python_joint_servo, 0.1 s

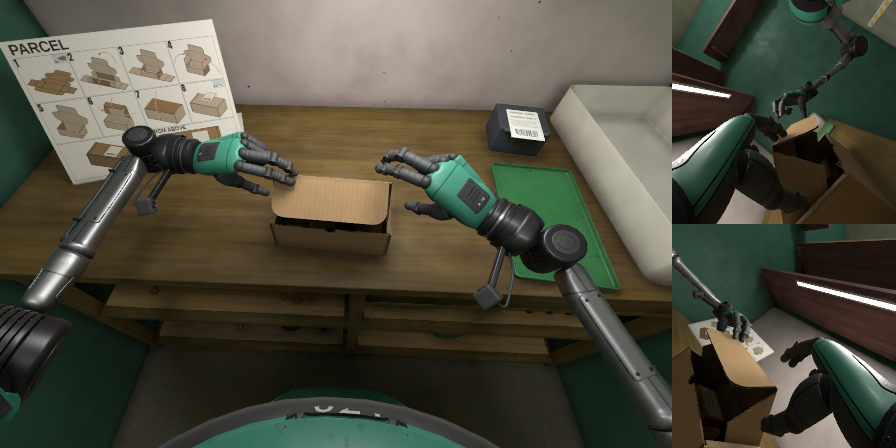R joints -7 33 -9 121 108 -31 -87, 441 -78 181, 60 58 -54, 18 57 81, 79, tips 15 0 125, 24 94 126, 7 94 125, -10 40 65, -21 39 59. L joints 28 33 -17 77 122 -87 -101, 469 137 144, 12 -76 -64, 25 65 -72, 82, tips 15 1 124, 24 -95 125, 6 -97 125, -10 -40 66, -22 -39 59. Torso joints 295. Base. Head 3 50. Camera 106 5 540, 58 4 -81, 6 -100 0
right.servo_j([-0.122, 0.581, -0.155, 2.116, 1.885, -0.541, -1.524])
right.gripper.move(0.079)
right.move_thumb(0.015, 0.000, 0.125)
right.move_index(0.024, 0.094, 0.126)
right.move_middle(0.007, 0.094, 0.125)
right.move_ring(-0.010, 0.040, 0.065)
right.move_little(-0.021, 0.039, 0.059)
left.servo_j([0.494, 0.575, -0.298, 1.349, 2.123, -1.513, -1.769])
left.gripper.move(0.082)
left.move_thumb(0.015, 0.001, 0.124)
left.move_index(0.024, -0.095, 0.125)
left.move_middle(0.006, -0.097, 0.125)
left.move_ring(-0.010, -0.040, 0.066)
left.move_little(-0.022, -0.039, 0.059)
torso.move(0.295)
base.move(0.000, 0.000, 0.000)
head.move(0.056, 0.879)

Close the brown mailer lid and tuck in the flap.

right.servo_j([-0.086, 0.749, -0.271, 2.230, 1.447, -0.306, -0.963])
right.gripper.move(0.080)
right.move_thumb(0.015, -0.001, 0.124)
right.move_middle(0.007, 0.095, 0.125)
right.move_little(-0.021, 0.039, 0.060)
left.servo_j([0.495, 0.574, -0.302, 1.345, 2.115, -1.508, -1.770])
left.gripper.move(0.079)
left.move_thumb(0.015, 0.002, 0.124)
left.move_index(0.024, -0.094, 0.125)
left.move_middle(0.006, -0.092, 0.126)
left.move_little(-0.021, -0.039, 0.060)
